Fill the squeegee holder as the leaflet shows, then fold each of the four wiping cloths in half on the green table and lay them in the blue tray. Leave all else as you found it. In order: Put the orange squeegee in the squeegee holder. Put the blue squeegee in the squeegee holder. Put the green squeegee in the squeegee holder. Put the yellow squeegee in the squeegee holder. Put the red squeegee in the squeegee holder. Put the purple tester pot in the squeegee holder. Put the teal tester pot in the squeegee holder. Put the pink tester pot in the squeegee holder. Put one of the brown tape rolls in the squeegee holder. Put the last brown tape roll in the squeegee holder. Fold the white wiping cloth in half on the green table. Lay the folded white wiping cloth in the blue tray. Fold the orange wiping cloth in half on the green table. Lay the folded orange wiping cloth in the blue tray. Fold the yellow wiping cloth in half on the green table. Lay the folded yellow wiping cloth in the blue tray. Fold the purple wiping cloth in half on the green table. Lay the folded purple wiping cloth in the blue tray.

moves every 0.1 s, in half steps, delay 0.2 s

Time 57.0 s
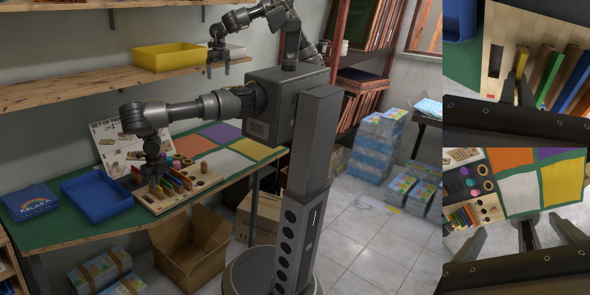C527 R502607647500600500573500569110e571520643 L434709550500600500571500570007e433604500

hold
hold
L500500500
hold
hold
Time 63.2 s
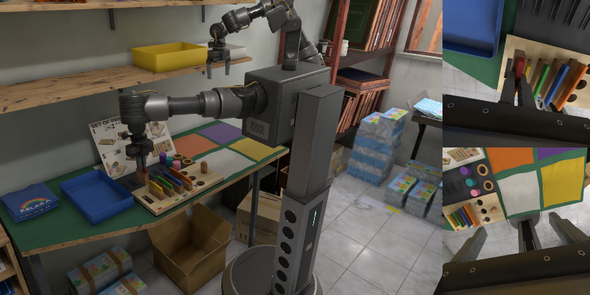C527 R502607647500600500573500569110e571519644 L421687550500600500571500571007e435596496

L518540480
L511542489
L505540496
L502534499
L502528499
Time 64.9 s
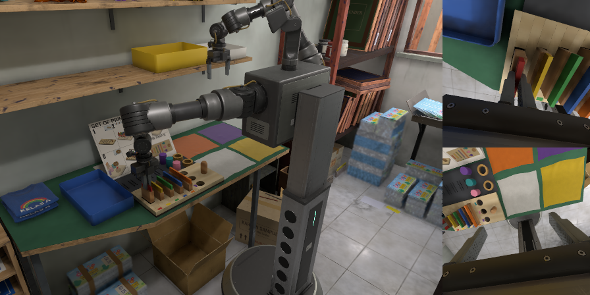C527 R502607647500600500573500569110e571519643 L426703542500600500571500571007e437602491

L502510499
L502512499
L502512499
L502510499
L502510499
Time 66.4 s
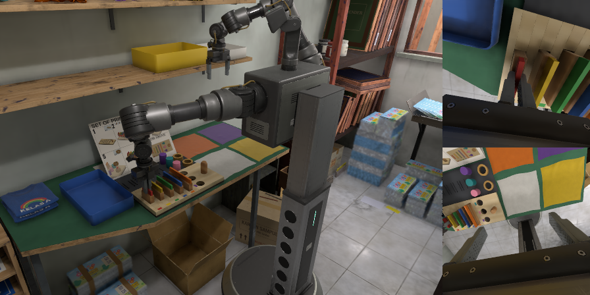C527 R502607647500600500573500569110e571519644 L426708542500600500571500571007e436604493

L500500500499500498540
L502500499500500500540
L502498499500500500535
L500498500
hold
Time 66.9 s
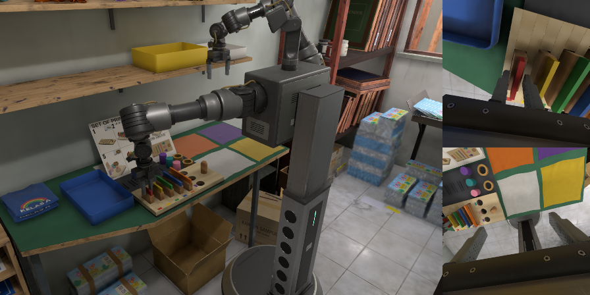C527 R502607647500600500573500569110e571519643 L426708542500600500571500571031e436604493

hold
hold
hold
hold
L503490501
L501480502
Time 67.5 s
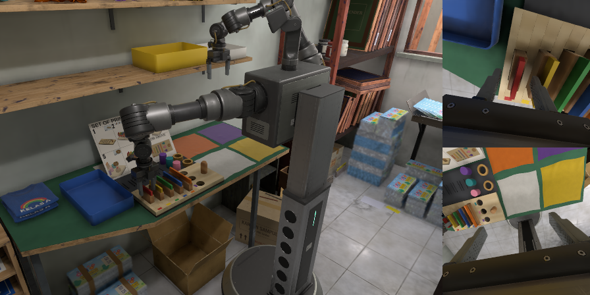C527 R502607647500600500573500569110e571519643 L426708542500600500571500571052e436604493

L500468500
L500460500
L501456508
L502458523
L503474551
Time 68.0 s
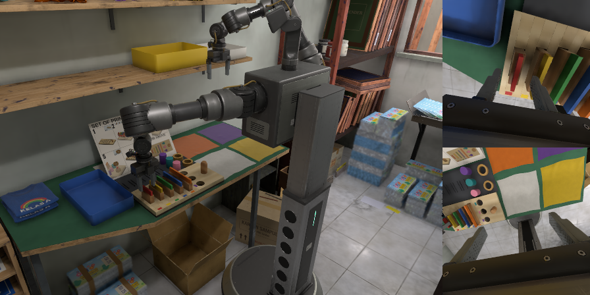C527 R502607647500600500573500569110e571519644 L426702542500600500571500571052e437602491

L504490576
L502500594
L503502602500502500500
L503502602e469494602
L505502601
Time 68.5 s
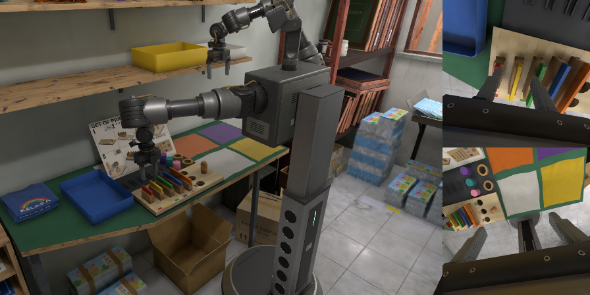C527 R502607647500600500573500569110e571519643 L427697558500600500571500571052e433600502

L504502599500500500500
L505502601
L504502604
L503502600
L503502602
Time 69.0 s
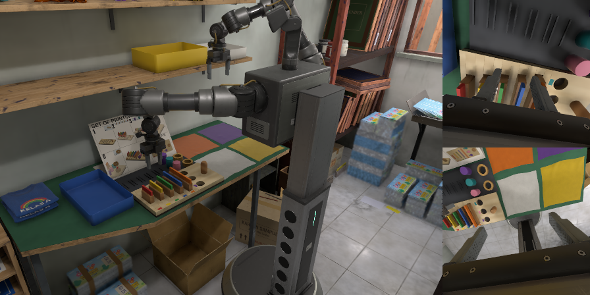C527 R502607647500600500573500569110e571519644 L428698583500600500571500570052e428600527

L503500600
L504502599
L504502599e518502600
L504502599
L504502597
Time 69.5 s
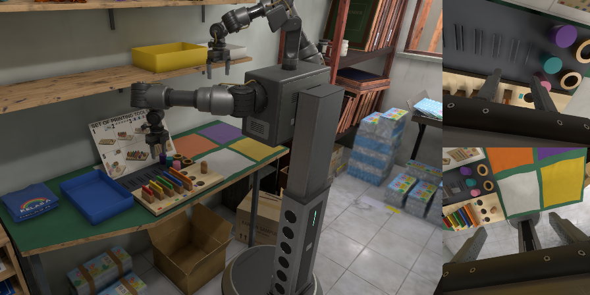C527 R502607647500600500573500569110e571519644 L429699608501600500571500570052e429602551

L501510585
L499522574
L496534555
L496544540
L498548522
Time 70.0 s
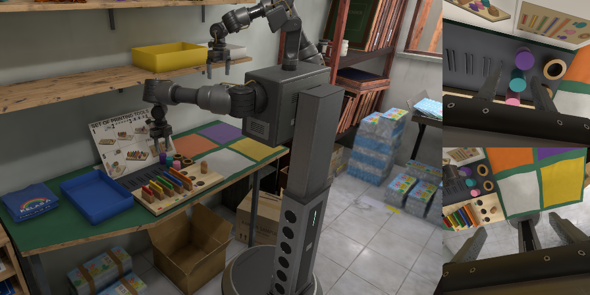C527 R502607647500600500573500569110e571519643 L429702629501600500571500570052e437604573

L499546509
L499540503
L500534500
L500526500
L500520500
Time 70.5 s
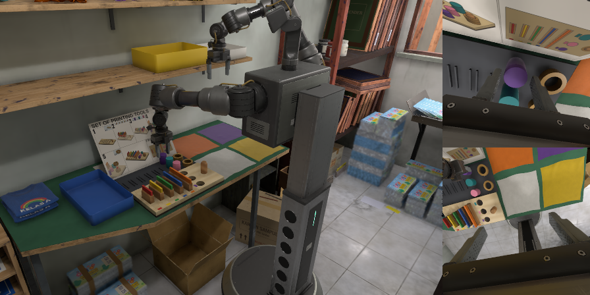C527 R502607647500600500573500569110e571519643 L429713633501600500571500570052e442613581

hold
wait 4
L500500500500500500494
hold
hold
hold
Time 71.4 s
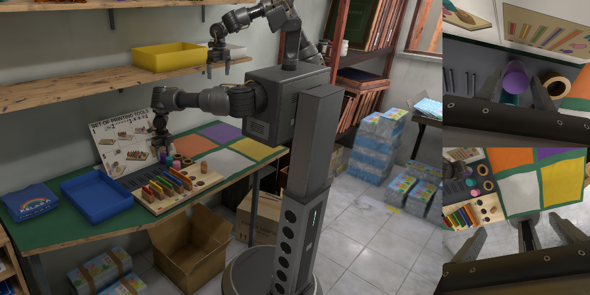C527 R502607647500600500573500569110e571519644 L429716633500600500571500570052e443615582

L502500499500500500494
hold
L500500500500500500494
hold
L500500500500500500494
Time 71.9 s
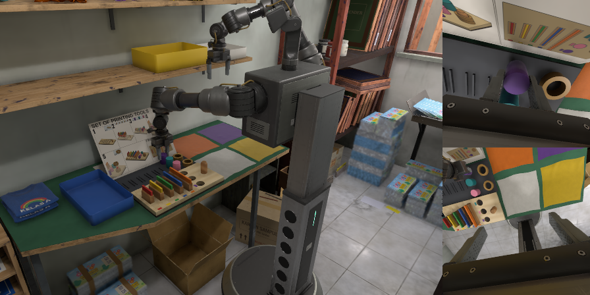C527 R502607647500600500573500569110e571519644 L429716633500600500571500570040e443616582

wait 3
L500492500
L500484500
L500472500
L500464500
L500454500
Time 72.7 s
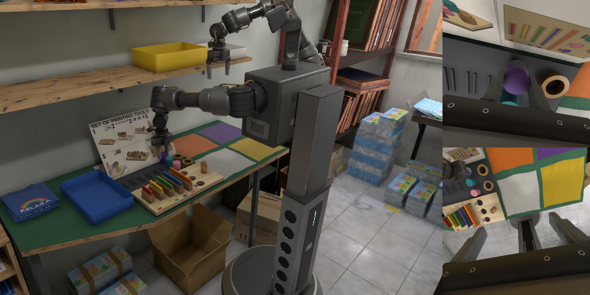C527 R502607647500600500573500569110e571519643 L429714633500600500571500570039e442615582

L502448499
L505442496
L513444489
L529460469
L545482450e474480450
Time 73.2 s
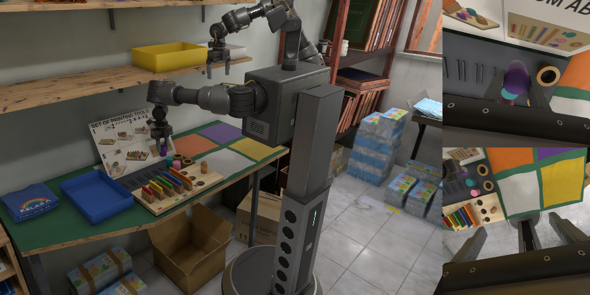C527 R502607647500600500573500569110e571519644 L429702633500600500571500570039e440607579

L555496438
L560498434
L560498434
L561500435
L559500436
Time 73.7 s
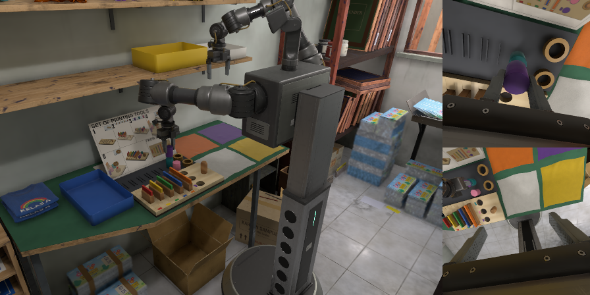C527 R502607647500600500573500569110e571519643 L441698619500600500571500570039e434603567

L559500436
L559502436
L561504435e494502474
L561508437
L562510439
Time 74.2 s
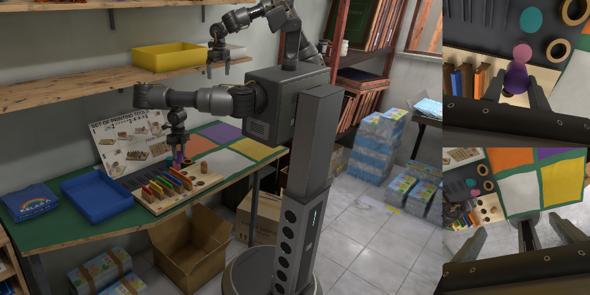C527 R502607647500600500573500569110e571519643 L455699604500600500571500570039e430604556

L562512439
L558514441
L555514444
L551512450
L546510454
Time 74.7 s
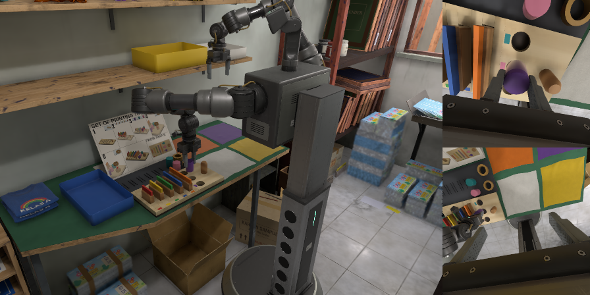C527 R502607647500600500573500569110e571520643 L470702588500600500571500570039e429607551

L542510460
L536512466
L528516472
L522518479
L514518486
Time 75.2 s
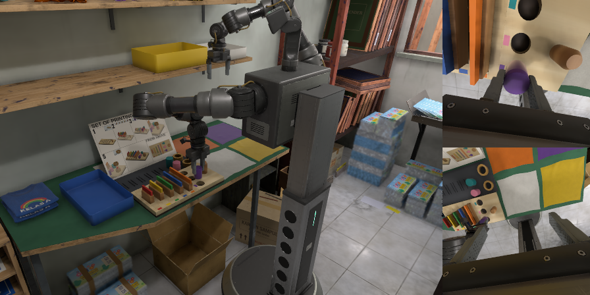C527 R502607647500600500573500569110e571520643 L480705578500600500571500570039e430613552

L508516493
L503514497
L500508500
L500504500
hold
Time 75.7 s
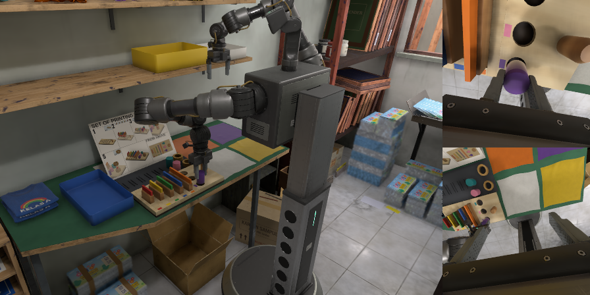C527 R502607647500600500573500569110e571520643 L483709575500600500571500570039e431618552

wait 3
L500502500
L498504501
L498508501
L500510500
L502512499e503502503
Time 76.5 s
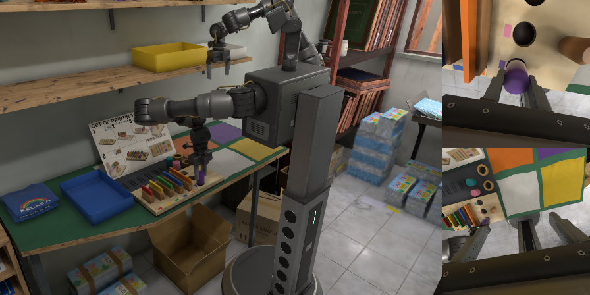C527 R502607647500600500573500569110e571520643 L483710575500600500571500570039e431619552

L502512499e503502503
L500512500e504506499
L500512500
L500510500
L500510500
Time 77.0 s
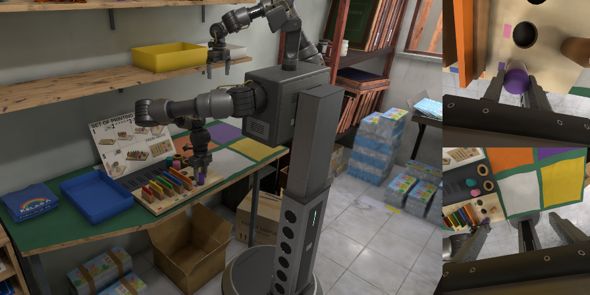C527 R502607647500600500573500569110e571519644 L483712575500600500571500570039e431620551

L500512500
L501512502
L500512500
L500508500
L500500500
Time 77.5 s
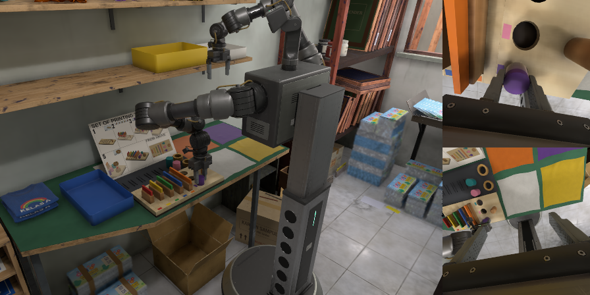C527 R502607647500600500573500569110e571519644 L482716575500600500571500570039e432623550

hold
hold
hold
hold
hold
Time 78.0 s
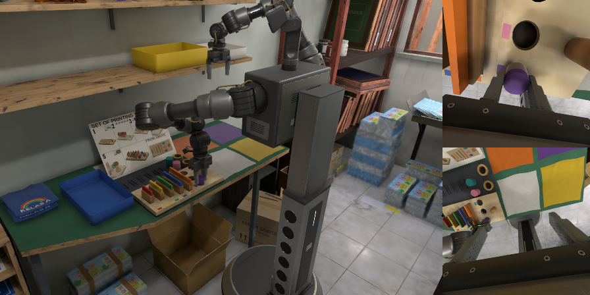C527 R502607647500600500573500569110e571519644 L483716575501600500571500570039e432623550

L500500500500500500513
hold
hold
hold
hold
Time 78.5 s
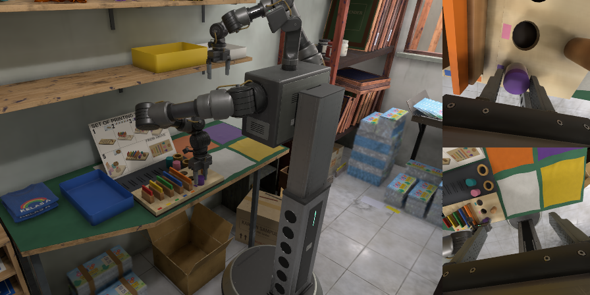C527 R502607647500600500573500569110e571519643 L482716576500600500571500570052e432623550

hold
L500490500
L500480500
L500468500
L501460502
L493458509
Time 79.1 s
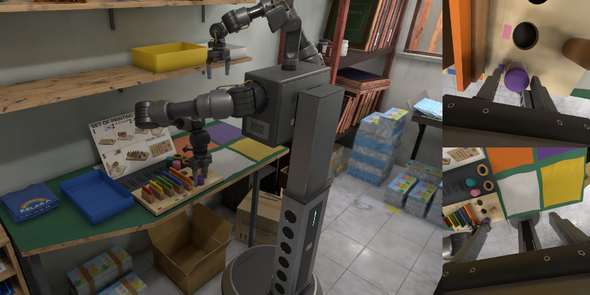C527 R502607647500600500573500569110e571519644 L482713575500600500571500570052e432621551

L482464520499498503500e495452519
L463478538e496456512
L449490556e494466502
L436498568e495480493
L431498572e499482503
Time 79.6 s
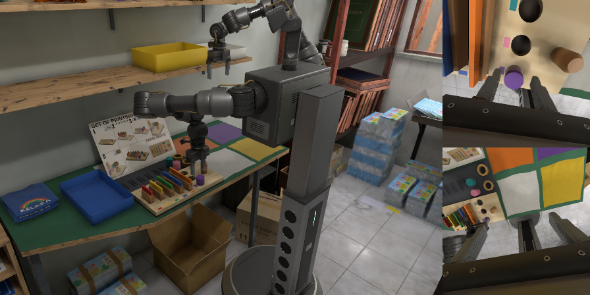C527 R502607647500600500573500569110e571519644 L478705581499600500571501571052e430612553

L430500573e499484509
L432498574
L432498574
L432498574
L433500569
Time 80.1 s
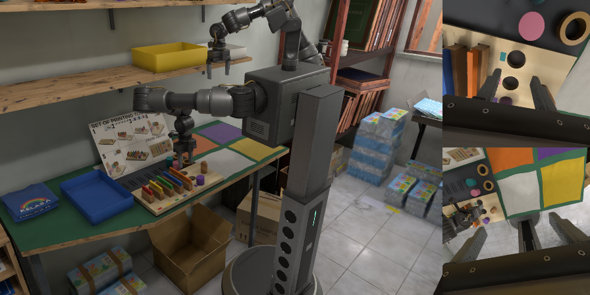C527 R502607647500600500573500569110e571519643 L461705599500600500571501571052e430608555

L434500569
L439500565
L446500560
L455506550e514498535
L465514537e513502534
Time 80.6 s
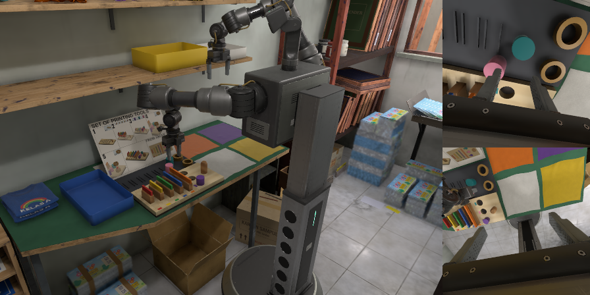C527 R502607647500600500573500569110e571519643 L445705616500600499571501571052e433607563

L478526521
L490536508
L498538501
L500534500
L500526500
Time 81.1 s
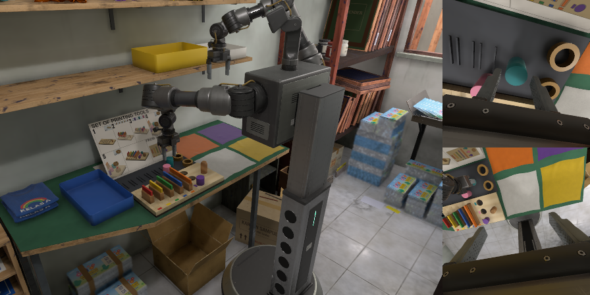C527 R502607647500600500573500569110e571519643 L439711622500600500571501571052e436609570

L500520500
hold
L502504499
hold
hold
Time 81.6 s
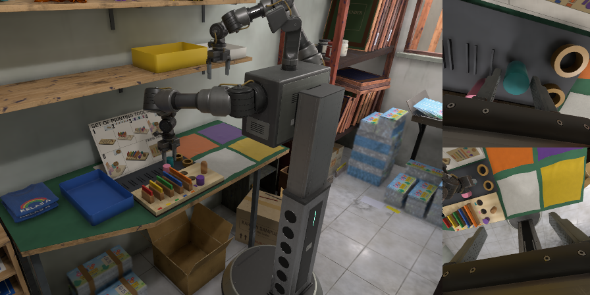C527 R502607647500600500573500569110e571519643 L439716622499600500571501571052e437613571

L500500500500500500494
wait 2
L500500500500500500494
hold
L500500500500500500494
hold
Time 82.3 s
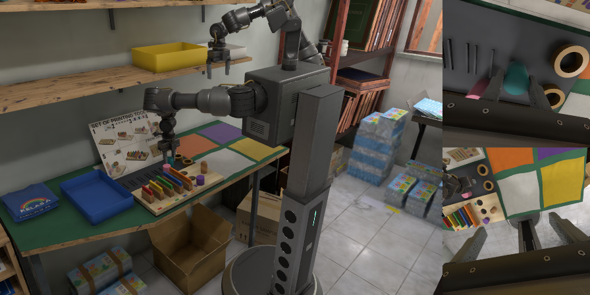C527 R502607647500600500573500569110e571519644 L439716622499600500571501571040e437613571

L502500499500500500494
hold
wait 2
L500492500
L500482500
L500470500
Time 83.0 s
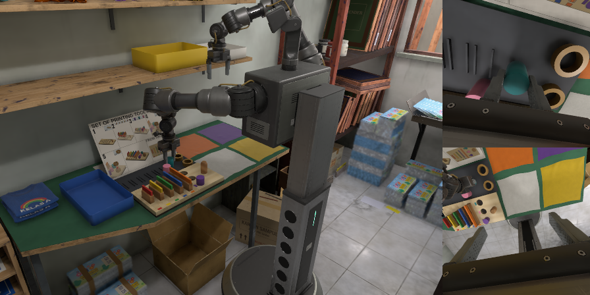C527 R502607647500600500573500569110e571519644 L439716622499600500571501571039e437613571

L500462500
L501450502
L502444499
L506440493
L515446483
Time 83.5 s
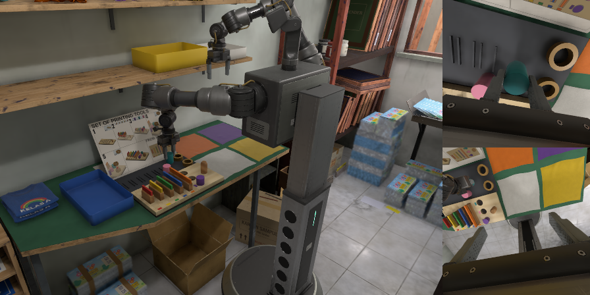C527 R502607647500600500573500569110e571519643 L439707622499600500571501571039e435609570

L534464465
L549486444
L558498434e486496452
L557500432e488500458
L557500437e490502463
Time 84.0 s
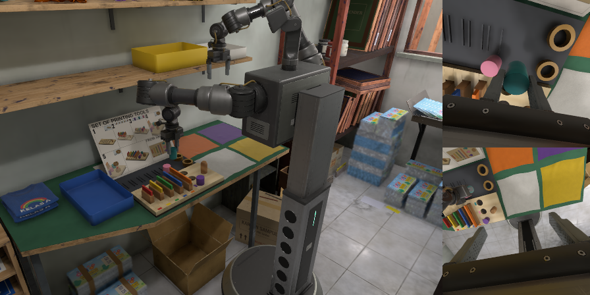C527 R502607647500600500573500569110e571519644 L446698614499600500571501571039e432602563

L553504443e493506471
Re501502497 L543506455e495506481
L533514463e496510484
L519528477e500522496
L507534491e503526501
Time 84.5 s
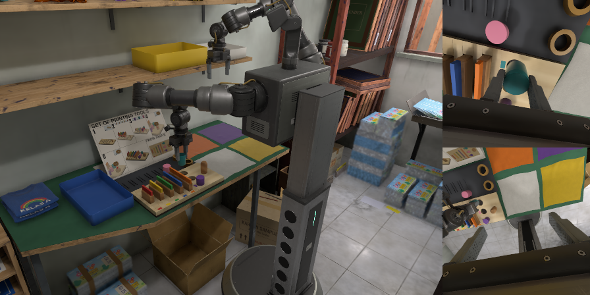C527 R502607647500600500573500569110e571518644 L458699600499600500571501571039e430603555

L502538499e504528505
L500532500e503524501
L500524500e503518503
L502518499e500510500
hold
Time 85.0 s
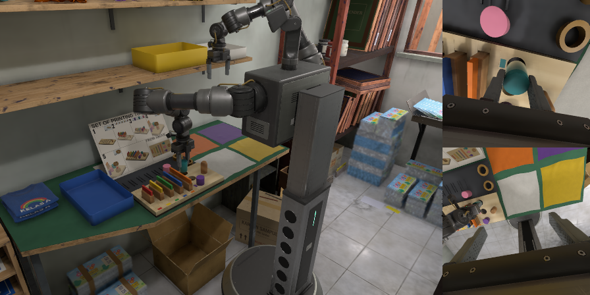C527 R502607647500600500573500569110e571519644 L460707598499600500571501571039e430609555

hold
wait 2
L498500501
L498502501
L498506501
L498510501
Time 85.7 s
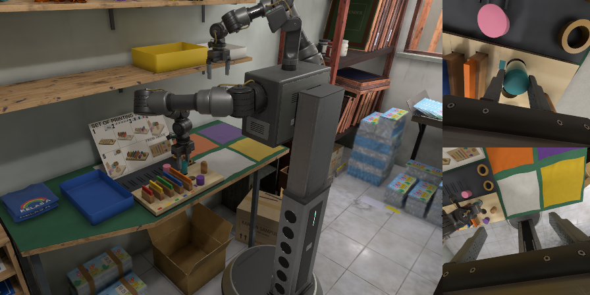C527 R502607647500600500573500569110e571519643 L460709598499600500571501571039e431610555

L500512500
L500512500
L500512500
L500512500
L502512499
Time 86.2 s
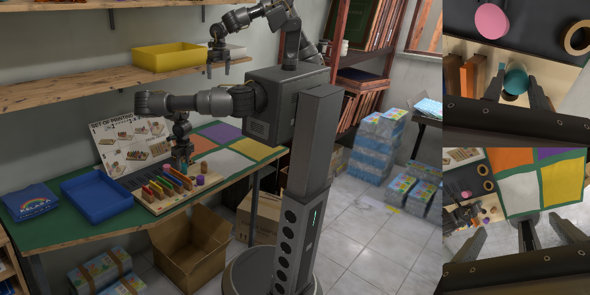C527 R502607647500600500573500569110e571519643 L460712599499600500571501571039e431612555

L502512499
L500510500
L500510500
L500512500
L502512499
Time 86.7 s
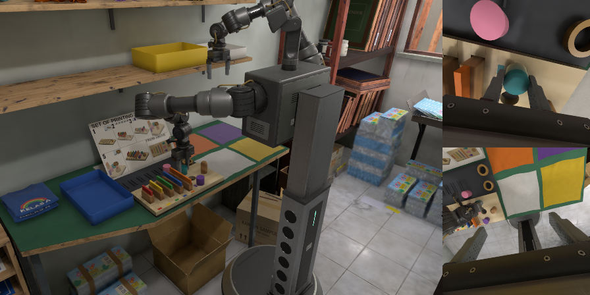C527 R502607647500600500573500569110e571519643 L460715599499600500571501571039e431614555

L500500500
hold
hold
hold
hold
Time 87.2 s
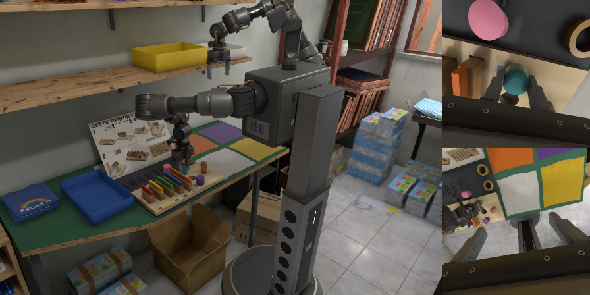C527 R502607647500600500573500569110e571519643 L460715599499600500571501571039e431615555

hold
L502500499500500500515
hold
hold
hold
